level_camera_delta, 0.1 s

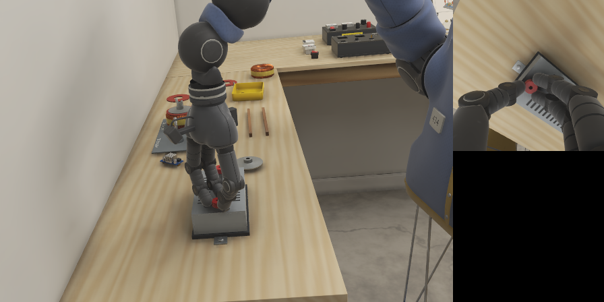R -52 419 762, -1 100 0, -56 0 83, 10, tips 0 -16 176, 15 16 178, -15 16 178. Camera 494, -4 40 92, 100 9 0

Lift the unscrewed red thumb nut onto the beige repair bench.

R500498501500446500490t500508497i500493498m500494498
